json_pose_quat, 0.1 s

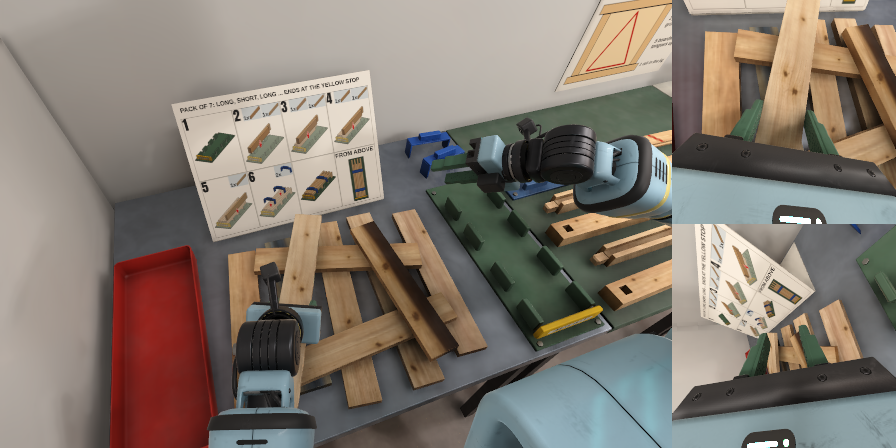R 536 10 201, 65 49 -58, -14 -68 -72, 41. L 426 348 70, 62 -26 -74, -39 -92 0, 57. Base. Camera 97 390 699, 60 -22 -77, -33 -94 1
{"right": {"position": [0.536, 0.010, 0.201], "rotation": [0.350, -0.868, 0.197, -0.292], "gripper": 0.041}, "left": {"position": [0.426, 0.348, 0.070], "rotation": [0.071, 0.915, -0.187, 0.351], "gripper": 0.057}, "base": [0.000, 0.000, 0.000]}

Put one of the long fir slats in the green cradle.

{"right": {"position": [0.543, 0.014, 0.202], "rotation": [0.319, -0.872, 0.154, -0.339]}, "left": {"position": [0.426, 0.347, 0.091], "gripper": 0.047}}
